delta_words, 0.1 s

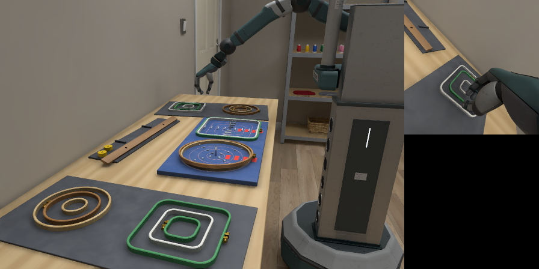R 11 304 1465, 3 100 -1, -98 3 18, 13, tips 15 33 124, 21 61 125, 4 61 125. Base. Camera 400, 0 34 94, 100 0 0

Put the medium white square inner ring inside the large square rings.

R near 1 tipaway 0 open 1t500500501i500500500m500499500 B525500502
